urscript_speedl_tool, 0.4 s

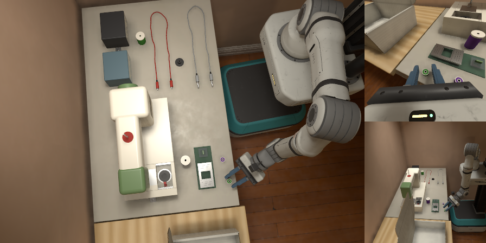R 196 1174 -23, -67 57 -48, -59 -1 81, 33. Camera 1968, 0 98 18, 100 0 0

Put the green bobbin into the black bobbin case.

speedl(in_tool([-0.018, -0.001, 0.019, 0.00, 0.00, 0.00]), a=5)
rq_move(179)
